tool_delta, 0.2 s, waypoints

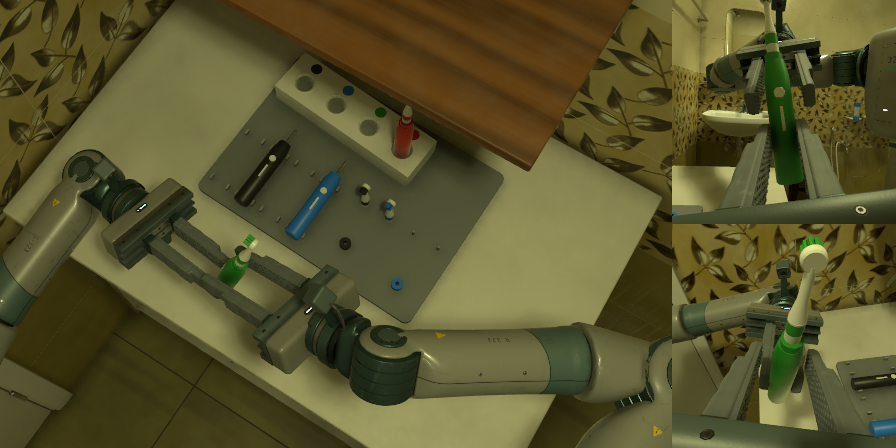R -137 1035 315, -73 42 54, 66 22 72, 46. L -151 1075 317, 76 -18 -62, -65 -22 -73, 26. Base. Camera 2109, 0 94 34, 100 0 0

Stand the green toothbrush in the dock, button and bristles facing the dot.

R501490501506500497500 L503510501495502496474 B500500500
